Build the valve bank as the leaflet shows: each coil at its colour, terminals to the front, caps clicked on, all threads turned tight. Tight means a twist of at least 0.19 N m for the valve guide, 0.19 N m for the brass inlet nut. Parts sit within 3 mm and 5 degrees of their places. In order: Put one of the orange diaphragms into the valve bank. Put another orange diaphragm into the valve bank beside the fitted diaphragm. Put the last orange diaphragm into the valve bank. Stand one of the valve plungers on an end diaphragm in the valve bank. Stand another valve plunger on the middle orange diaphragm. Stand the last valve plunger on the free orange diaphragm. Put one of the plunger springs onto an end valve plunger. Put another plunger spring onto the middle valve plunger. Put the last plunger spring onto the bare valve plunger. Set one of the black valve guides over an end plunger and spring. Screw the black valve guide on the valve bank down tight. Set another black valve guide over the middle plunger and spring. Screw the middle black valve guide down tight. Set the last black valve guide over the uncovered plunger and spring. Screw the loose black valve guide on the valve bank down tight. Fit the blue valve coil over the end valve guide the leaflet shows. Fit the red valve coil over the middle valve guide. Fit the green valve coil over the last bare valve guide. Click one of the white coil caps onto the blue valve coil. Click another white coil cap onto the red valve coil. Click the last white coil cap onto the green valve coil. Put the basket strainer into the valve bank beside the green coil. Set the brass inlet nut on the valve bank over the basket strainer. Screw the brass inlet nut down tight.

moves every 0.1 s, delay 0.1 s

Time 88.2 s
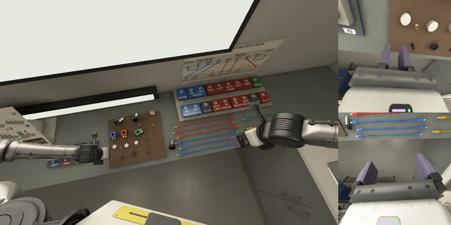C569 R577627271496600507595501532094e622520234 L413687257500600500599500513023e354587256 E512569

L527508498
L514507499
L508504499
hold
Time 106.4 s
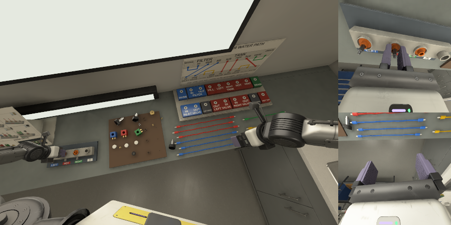C569 R577627271496600507595501532094e622520234 L345692260500600500599500513018e344567237 E512569

L503476502
L519472509
L539479516500500500505
L556488523
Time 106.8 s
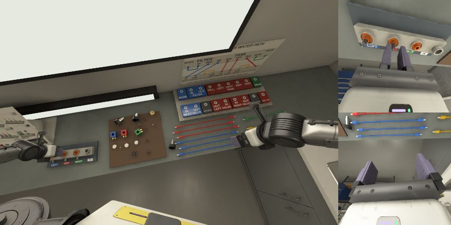C569 R577627271496600507595501532094e622520234 L347684261500600500599500513018e344562233 E512569

L561496526
L563501527
L564503527
L564504526
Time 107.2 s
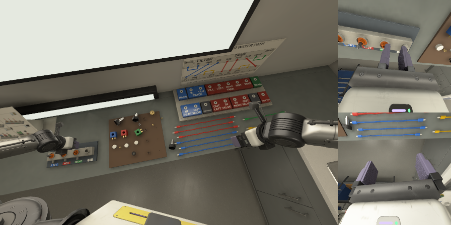C569 R577627271496600507595501532094e622520234 L371681271500600500599500513023e344566237 E512569

L564504527
L564504527e518529541
L564504527e522529543
L563504528
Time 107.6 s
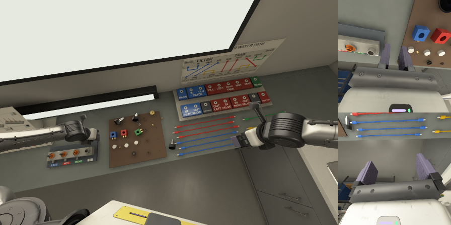C569 R577627271496600507595501532094e622520234 L398683282500600499599500513023e350578251 E512569

L563505525
L564505526
L563505526
L561506526
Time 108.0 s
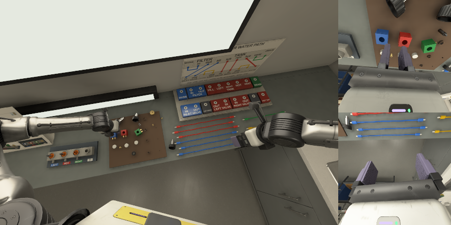C569 R577627271496600507595501532094e622520235 L424685293500600500599500513023e362591268 E512569

L557507524e543522535
L545509519
L530510513
L515508506
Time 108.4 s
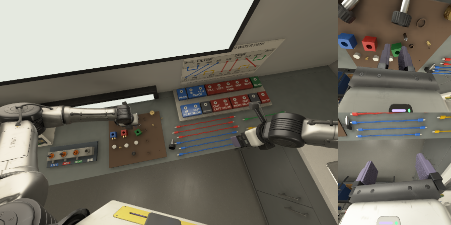C569 R577627271496600507595501532094e622520234 L447688303500600500599500513023e379601282 E512569

L507505503
L503502502
hold
hold
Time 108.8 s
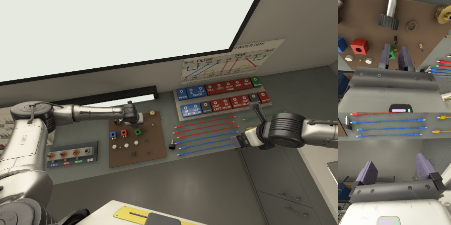C569 R577627271496600507595501532094e622520234 L452690305500600500599500513023e384604284 E512569

hold
L500512500
L500523500
L501526499
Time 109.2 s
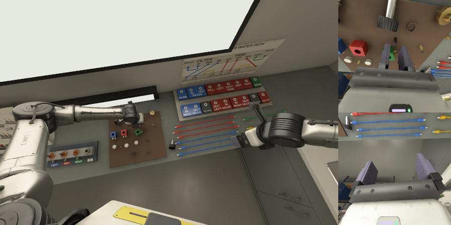C569 R577627271496600507595501532094e622520234 L452692305500600500599500513023e384604284 E512569

L500521500
L500512501
L500504500
hold
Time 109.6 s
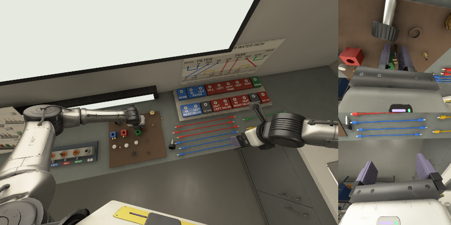C569 R577627271496600507595501532094e622520234 L452700305500600500599500513023e387609284 E512569

L500500500500500500497
hold
hold
hold
L500500500500500500497
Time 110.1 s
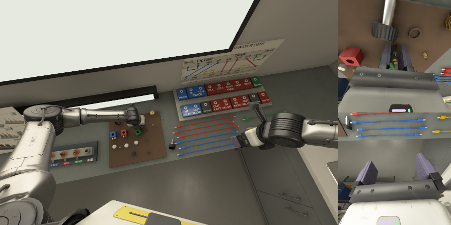C569 R577627271496600507595501532094e622520234 L452700305500600500599500513020e387609284 E512569

hold
L500500500500500500497
hold
L500500500500500500497
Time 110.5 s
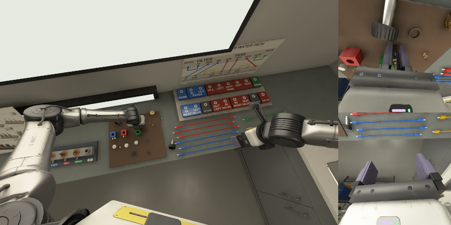C569 R577627271496600507595501532094e622520234 L452700305500600500599500513014e387609284 E512569

hold
L499500500500500500497
hold
L500500500
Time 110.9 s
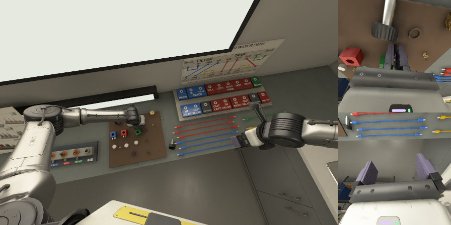C569 R577627271496600507595501532094e622520234 L452700305500600500599500513009e387609284 E512569

L500500500500500500497
hold
L500500500
hold
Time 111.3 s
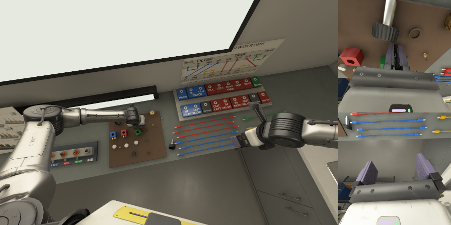C569 R577627271496600507595501532094e622520234 L452700305500600500599500513008e387609284 E512569

hold
L499488499
L494476497e488485501
L479470491e474477493
L462471482e462474482
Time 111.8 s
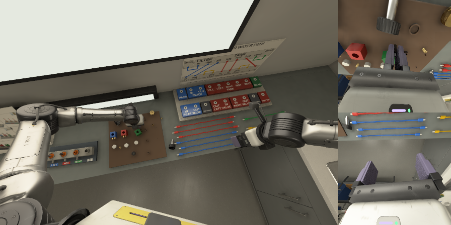C569 R577627271496600507595501532094e622520234 L450694304500600500599500513008e385606284 E512569

L449478474e454472471
L442485472e454472465
L440491470e457472461
L439494469e461471459
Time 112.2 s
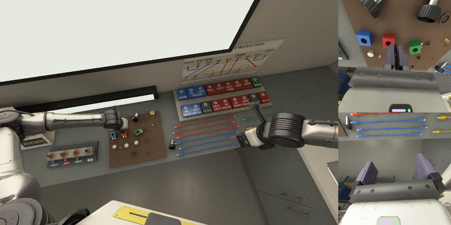C569 R577627271496600507595501532094e622520234 L429686294500600500599500513008e368595273 E512569

L439496469
L439496470
L439496470
L439495470
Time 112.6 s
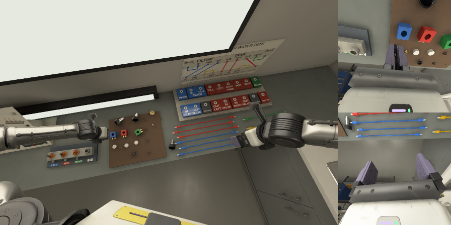C569 R577627271496600507595501532094e622520234 L404684281500600500599500513008e353583256 E512569

L440496470
L439497470
L440500471
L445503473
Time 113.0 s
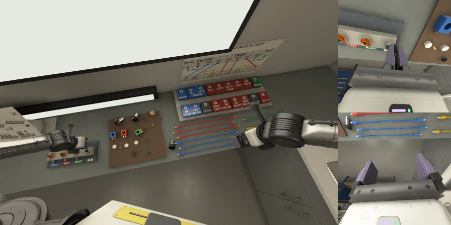C569 R577627271496600507595501532094e622520234 L379682269500600500599500513008e345570240 E512569

L460507480
L475509488
L488509494
L493507496
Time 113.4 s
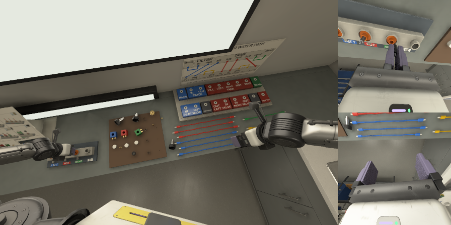C569 R577627271496600507595501532094e622520234 L364685262500600500599500513008e344564235 E512569

L496504498
hold
L499500500
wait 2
L500501500
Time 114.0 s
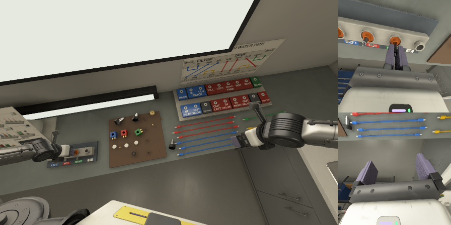C569 R577627271496600507595501532094e622520234 L362687261500600500599500513008e344565235 E512569

L500503500
L500504500
L500505500
L500505500
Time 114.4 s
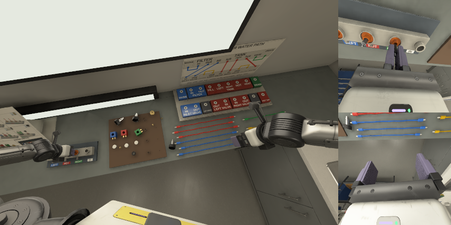C569 R577627271496600507595501532094e622520234 L362688261500600500599500513008e344566236 E512569

L500505500
L500505500
L500505500
L501506500
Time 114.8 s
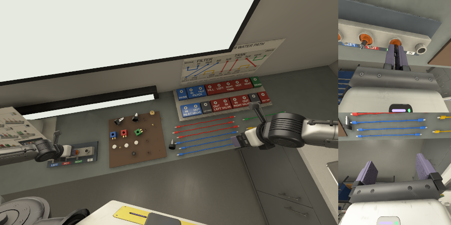C569 R577627271496600507595501532094e622520234 L362690261500600500599500513008e344567237 E512569

L501505500
L500504500
hold
hold
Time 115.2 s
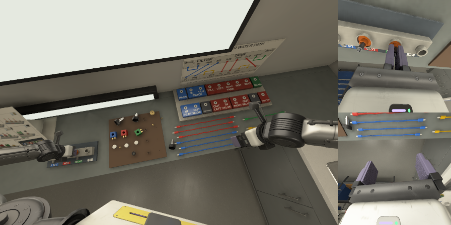C569 R577627271496600507595501532094e622520234 L362692261500600500599500513008e345569238 E512569

hold
L500500500500500500510
hold
hold
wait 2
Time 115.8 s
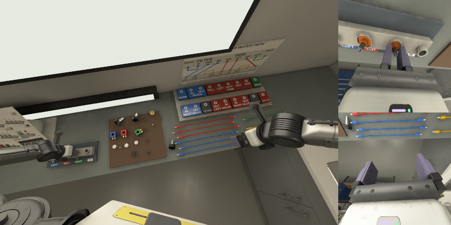C569 R577627271496600507595501532094e622520234 L362692261500600500599500513018e345569239 E512569

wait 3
L500489500
L503479500
L516476502500501500500
L534482506500502500500
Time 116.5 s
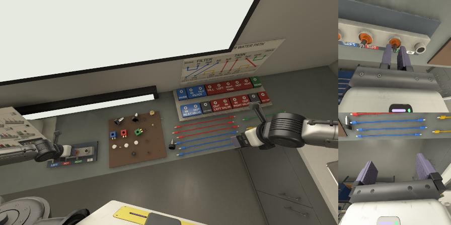C569 R577627271496600507595501532094e622520234 L362688261500600500599500513018e344566236 E512569

L549492508500504500500
L557502509500505500500
L561508509500505500500
L562511509500505500500
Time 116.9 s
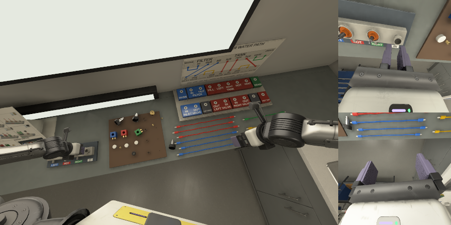C569 R577627271496600507595501532094e622520234 L380684263500600500600500508018e345568239 E512569

L561512509500505500500e515535535
L559513509500505500500e520536538
L557513510501505500500
L553515507500504500500
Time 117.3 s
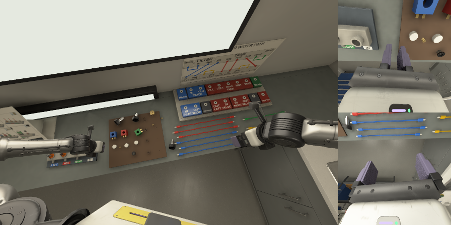C569 R577627271496600507595501532094e622520234 L405688267500600500600500501018e351583253 E512569

L540515505500503499500
L526513504500502499500
L513509502
L507505501
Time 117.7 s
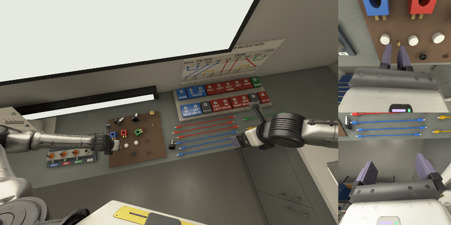C569 R577627271496600507595501532094e622520234 L422694270500600500600500496018e360595263 E512569

hold
L500501500
hold
hold
L500508500
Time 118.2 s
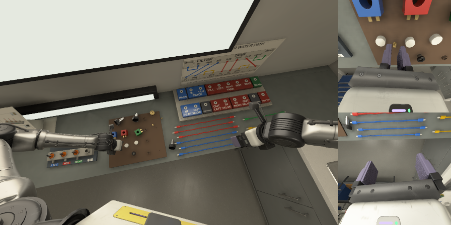C569 R577627271496600507595501532094e622520234 L424696270500600500600500496018e361597264 E512569

L500516500
L501519499
L500516499
L500509500
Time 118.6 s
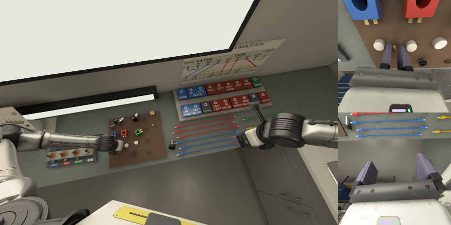C569 R577627271496600507595501532094e622520234 L424701270500600500600500496018e363600264 E512569

hold
hold
L500500500500501500497
hold
hold
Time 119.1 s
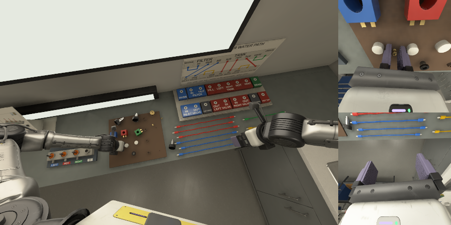C569 R577627271496600507595501532094e622520234 L424703270500600500600500495018e364602264 E512569

hold
L500500500500499500497
hold
L500500500500500500497
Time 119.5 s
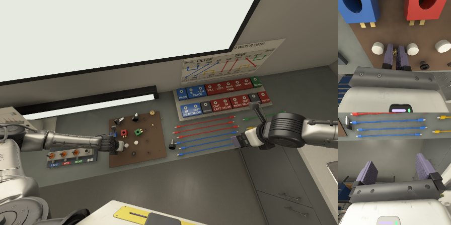C569 R577627271496600507595501532094e622520234 L424703270500600500600500495012e364602264 E512569

hold
L500500500500500500497
hold
hold
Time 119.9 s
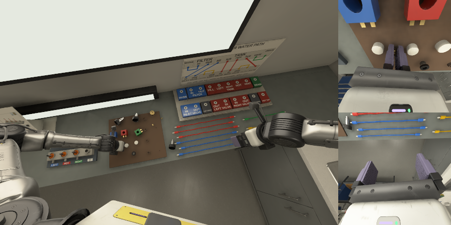C569 R577627271496600507595501532094e622520234 L424703270500600500600500496008e364602264 E512569

hold
L499487500e497491502
L496474500
L482462499500499500500
L466459496500498501500
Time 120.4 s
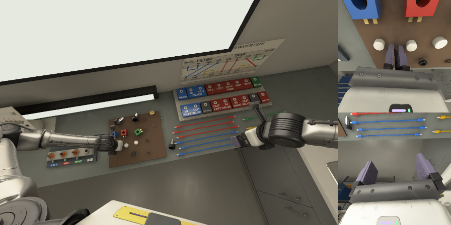C569 R577627271496600507595501532094e622520234 L424698270500600500600500496008e362598264 E512569

L449465493500497501500
L439474492500496500500
L434484491500496500500
L431489491500497500500
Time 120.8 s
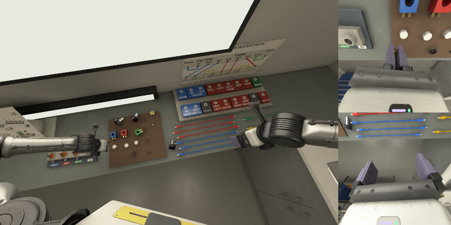C569 R577627271496600507595501532094e622520234 L405684267500600500600500500008e350580251 E512569

L431492491500497500500
L431492491500496500500
L431492491500496500500
L431492491500497500500e497477476
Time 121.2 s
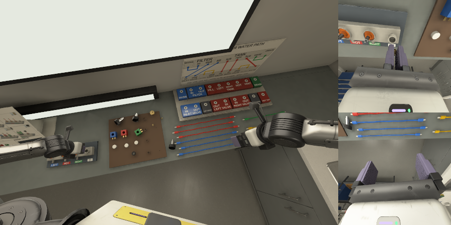C569 R577627271496600507595501532094e622520234 L381680264500600500600500504008e344565235 E512569

L431493491500497500500e498480480
L432495491500497500500e500487489
L433500491500497500500e500495496
L438505492500497500500e500503500
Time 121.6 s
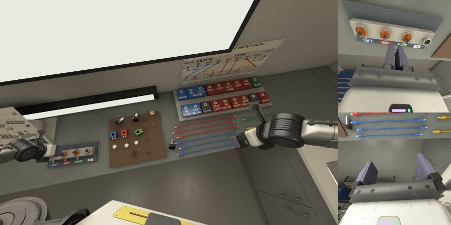C569 R577627271496600507595501532094e622520234 L348678260500600500600500510008e343557228 E512569

L455510495e499511503
L475515498500499501500
L489513499
L494509499
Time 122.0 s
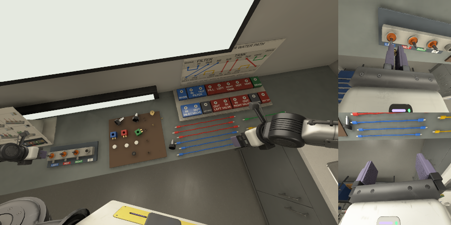C569 R577627271496600507595501532094e622520235 L330680258500600500599500513008e343560228 E512569

L496505499
hold
hold
hold
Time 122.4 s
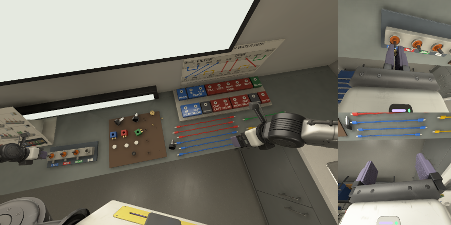C569 R577627271496600507595501532094e622520235 L327684258500600500599500513008e343562230 E512569

hold
L500502499
L501504499
L501505500
L500505500
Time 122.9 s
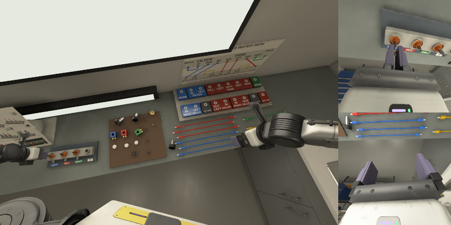C569 R577627271496600507595501532094e622520235 L327684258499600500599501513008e343562231 E512569

L500506500
L500506500
L500505501
L499504501
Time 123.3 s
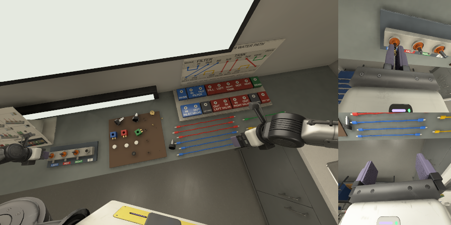C569 R577627271496600507595501532094e622520235 L327686258499600500599501513008e343564232 E512569

L500503500
hold
hold
hold
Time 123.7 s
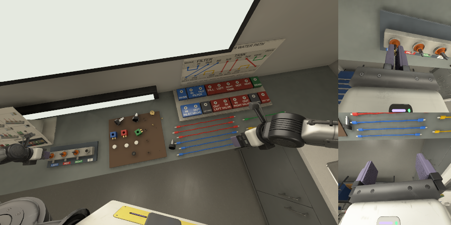C569 R577627271496600507595501532094e622520235 L327688258499600500599501513008e344565233 E512569

L500500501500500499510
hold
hold
hold
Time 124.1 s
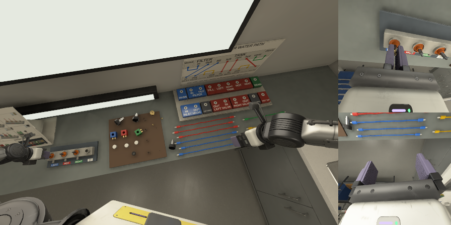C569 R577627271496600507595501532094e622520235 L327688258500600500599500513011e344565233 E512569

hold
hold
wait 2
L502490500
L508480502
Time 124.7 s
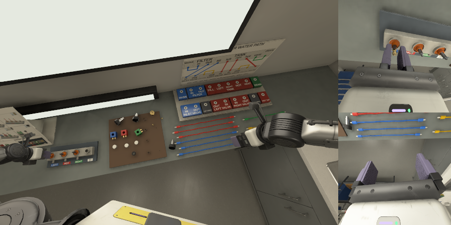C569 R577627271496600507595501532094e622520235 L327688258500600500599500513018e344565233 E512569

L524479508500499500500
L543487515499497500500
L558495520500496500500
L561500521500496500505
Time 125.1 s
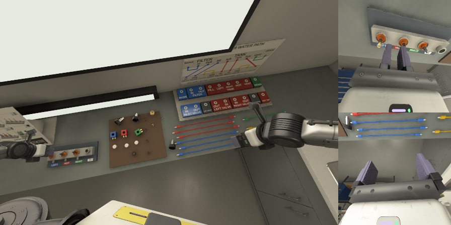C569 R577627271496600507595501532094e622520235 L340681262500600500599500515018e343559230 E512569

L562503521500495500500
L563505522500495500500
L563506521500495500500
L563507521500495500500
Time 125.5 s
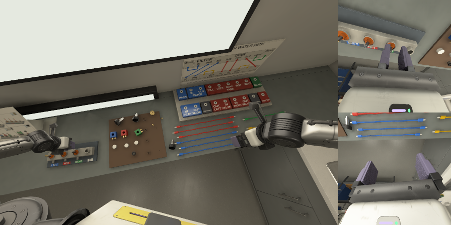C569 R577627271496600507595501532094e622520235 L366682271500600500598500521023e344564235 E512569

L562506521500495500500
L562506521500496500500
L563506521500496499500
L562506521500495499500e519530537
